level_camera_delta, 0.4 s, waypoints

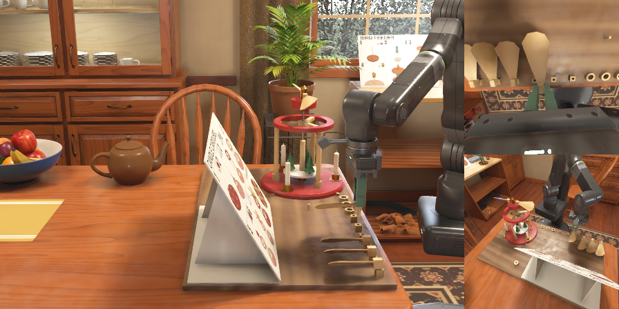R 295 507 1278, 2 100 0, -3 0 100, 11. Base. Camera 1382, 0 29 96, 100 1 0

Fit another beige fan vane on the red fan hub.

R476373600501482500489 B500500500
